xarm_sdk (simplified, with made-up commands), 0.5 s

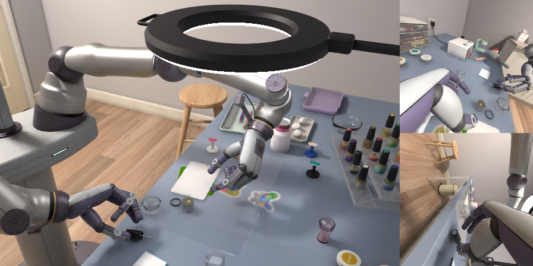R 531 39 35, 69 39 -61, -38 91 16, 32, tips 17 28 137, 25 76 138, 6 75 137, -11 30 88. L 597 253 79, -53 -52 -67, -79 60 16, 24, tips 16 -19 136, 25 -83 138, 6 -36 98, -11 -31 88. Camera 1043 -270 641, -59 61 -53, 72 69 0
right.set_servo_cartesian([531.4, 38.9, 34.8, 165.3, 51.2, -168.9])
right.set_gripper_position(254)
right.move_thumb(16.6, 27.6, 136.7)
right.move_index(24.7, 75.9, 138.0)
right.move_middle(5.5, 75.5, 137.3)
right.move_ring(-10.9, 30.4, 88.2)
left.set_servo_cartesian([596.5, 252.7, 78.6, 166.6, -46.2, -117.4])
left.set_gripper_position(193)
left.move_thumb(16.1, -19.1, 136.4)
left.move_index(25.3, -82.7, 137.6)
left.move_middle(5.5, -36.5, 98.5)
left.move_ring(-10.9, -30.6, 88.2)

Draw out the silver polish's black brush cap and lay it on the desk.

right.set_servo_cartesian([511.5, 30.3, 100.3, 167.5, 55.1, -165.6])
right.set_gripper_position(484)
right.move_thumb(16.5, 13.0, 136.7)
right.move_index(25.8, 89.6, 138.0)
right.move_middle(5.5, 90.2, 137.3)
right.move_ring(-10.9, 30.4, 88.4)
left.set_servo_cartesian([513.7, 292.2, 106.0, 151.0, -53.5, -103.8])
left.set_gripper_position(265)
left.move_thumb(16.1, -13.1, 137.4)
left.move_index(25.4, -88.7, 138.6)
left.move_middle(5.5, -36.5, 98.6)
left.move_ring(-10.9, -30.8, 87.8)
